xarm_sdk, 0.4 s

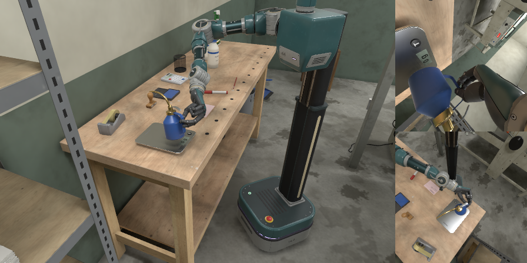R 612 84 1017, 90 38 -24, -44 80 -39, 0, tips 19 42 124, 23 61 126, 5 49 123, -10 42 56, -22 42 51. Camera 883 942 1571, -30 -77 -56, -93 37 -1
arm.set_servo_cartesian([611.5, 84.4, 1016.6, -121.2, 62.5, -95.5])
arm.set_gripper_position(0)
arm.move_thumb(19.0, 42.1, 124.1)
arm.move_index(23.4, 61.4, 126.4)
arm.move_middle(5.4, 49.4, 123.1)
arm.move_ring(-10.0, 42.2, 56.3)
arm.move_little(-21.7, 41.6, 51.4)

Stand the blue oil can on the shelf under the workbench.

arm.set_servo_cartesian([536.6, 157.2, 1007.2, -120.4, 61.9, -81.1])
arm.move_thumb(12.0, 60.2, 116.0)
arm.move_index(20.8, 44.0, 120.2)
arm.move_middle(5.4, 48.8, 123.0)
arm.move_ring(-10.1, 42.7, 56.0)
arm.move_little(-21.3, 41.6, 51.4)
